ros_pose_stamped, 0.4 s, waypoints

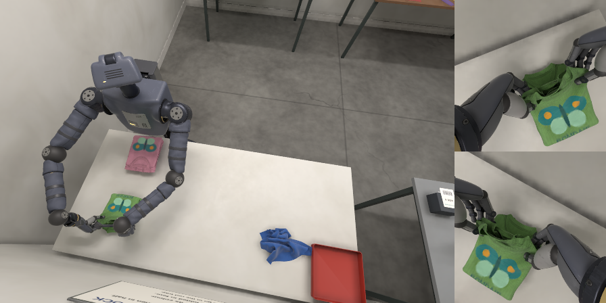R 609 -124 105, -61 28 -74, 79 14 -59, 4, tips 15 39 123, 21 58 125, 4 58 125, -12 53 121, -28 55 109. L 598 0 104, -55 -38 -74, -80 0 60, 4, tips 15 -39 123, 21 -58 125, 4 -58 125, -12 -54 122, -28 -56 110. Base. Camera 622 565 1298, -41 -7 -91, -19 98 1
right_pose: {position: {x: 0.6086, y: -0.1238, z: 0.1049}, orientation: {x: -0.647, y: -0.674, z: 0.115, w: 0.339}}
right_gripper: {position: 0.0039}
right_thumb: {thumb_x: 0.0152, thumb_y: 0.0394, thumb_z: 0.1233}
right_index: {index_x: 0.0212, index_y: 0.0583, index_z: 0.1253}
right_middle: {middle_x: 0.0037, middle_y: 0.0585, middle_z: 0.1247}
right_ring: {ring_x: -0.0122, ring_y: 0.0531, ring_z: 0.1213}
right_little: {little_x: -0.0276, little_y: 0.0554, little_z: 0.1094}
left_pose: {position: {x: 0.5983, y: -0.0003, z: 0.1043}, orientation: {x: 0.700, y: -0.616, z: -0.089, w: 0.350}}
left_gripper: {position: 0.0037}
left_thumb: {thumb_x: 0.0147, thumb_y: -0.0395, thumb_z: 0.1229}
left_index: {index_x: 0.0212, index_y: -0.0582, index_z: 0.1251}
left_middle: {middle_x: 0.0039, middle_y: -0.0582, middle_z: 0.1246}
left_ring: {ring_x: -0.0125, ring_y: -0.0539, ring_z: 0.1216}
left_little: {little_x: -0.0278, little_y: -0.0555, little_z: 0.1095}
base: {forward: 0.0000, left: 0.0000, turn_left: 0.000}

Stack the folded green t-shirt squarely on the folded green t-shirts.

right_pose: {position: {x: 0.6186, y: -0.1236, z: 0.0830}, orientation: {x: -0.643, y: -0.660, z: 0.141, w: 0.362}}
right_gripper: {position: 0.0000}
right_thumb: {thumb_x: 0.0165, thumb_y: 0.0505, thumb_z: 0.1192}
right_index: {index_x: 0.0203, index_y: 0.0526, index_z: 0.1230}
right_middle: {middle_x: 0.0039, middle_y: 0.0554, middle_z: 0.1236}
right_ring: {ring_x: -0.0122, ring_y: 0.0530, ring_z: 0.1213}
right_little: {little_x: -0.0275, little_y: 0.0553, little_z: 0.1094}
left_pose: {position: {x: 0.6077, y: 0.0007, z: 0.0823}, orientation: {x: 0.696, y: -0.604, z: -0.111, w: 0.373}}
left_gripper: {position: 0.0000}
left_thumb: {thumb_x: 0.0168, thumb_y: -0.0498, thumb_z: 0.1191}
left_index: {index_x: 0.0207, index_y: -0.0517, index_z: 0.1229}
left_middle: {middle_x: 0.0042, middle_y: -0.0561, middle_z: 0.1236}
left_ring: {ring_x: -0.0125, ring_y: -0.0546, ring_z: 0.1216}
